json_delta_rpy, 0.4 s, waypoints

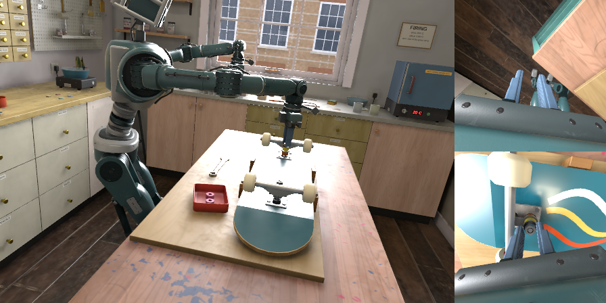R 580 -298 128, -1 0 -100, -8 -100 0, 23. L 519 329 233, -1 0 -100, 5 -100 0, 26. Base. Camera 48 -1445 492, 24 91 -32, 97 -22 10

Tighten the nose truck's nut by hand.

{"right": {"position": {"x": -0.1, "y": -0.3, "z": 0.0}, "rotation": {"roll": 0.0, "pitch": 0.0, "yaw": -0.2}, "grip": 0.00}, "left": {"position": {"x": 0.0, "y": -0.1, "z": 0.0}}, "base": {"forward": 0.0, "left": -0.1, "turn_left": 0.0}}
